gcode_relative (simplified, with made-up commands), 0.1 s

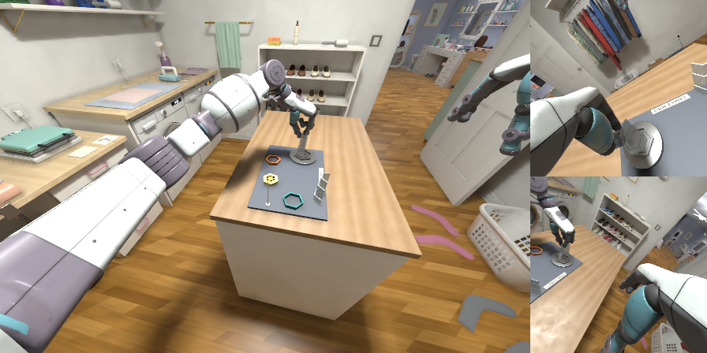R 647 -377 305, 0 0 -100, 100 0 0, 119, tips 21 -14 152, 30 130 154, 6 130 155. L 917 -32 123, 11 -9 -99, -15 98 -10, 0, tips 22 -48 152, 25 -66 155, 9 -54 90. Camera 238 13 472, 74 12 -66, 16 -99 0

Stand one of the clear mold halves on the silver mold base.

T2 G91 G1 X0.1 Y0.0 Z1.1
T2 M100 (middle) 0.0 -0.1 -1.7
